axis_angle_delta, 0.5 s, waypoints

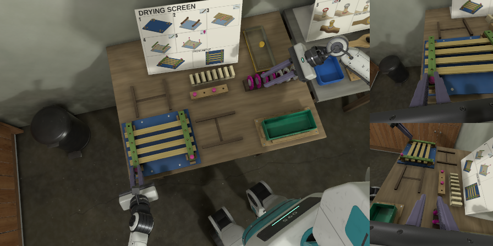R 546 -284 975, 25 68 -69, 94 -34 0, 30. L 540 330 863, 71 -19 -68, -25 -97 0, 15. Base. Camera 366 203 1921, 21 -13 -97, -54 -84 -1

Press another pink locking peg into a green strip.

right position: 0.0 0.0 0.1
left position: 0.1 0.1 0.1; rotation: 0.71 0.67 0.21 0.2; gripper: 2.9
base: 0.0 0.0 0.0
